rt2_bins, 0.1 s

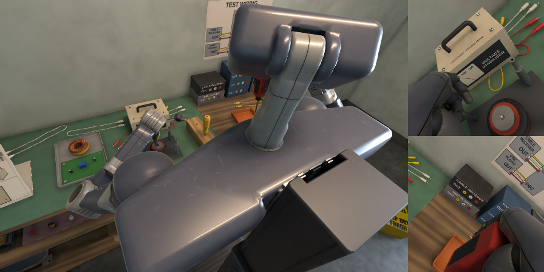R 397 -375 320, 0 0 -100, 100 0 0, 36, tips 16 13 124, 20 64 127, 3 63 126, -13 56 122, -28 56 109. L 481 92 116, 0 0 -100, -100 6 1, 31, tips 16 -15 109, 16 -79 110, 6 -44 74, -10 -40 66, -21 -39 60. Base. Camera -118 230 789, 57 -38 -73, -48 -87 8

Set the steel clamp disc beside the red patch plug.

0 128 128 128 128 128 128 200 127 128 127 128 128 128 128 128 128 127 129 128 128 128 128 128 128 120 128 128 128 168 128 128 128 128 128 128 128 128 128 128 128 128 128 128 128 128 128 128
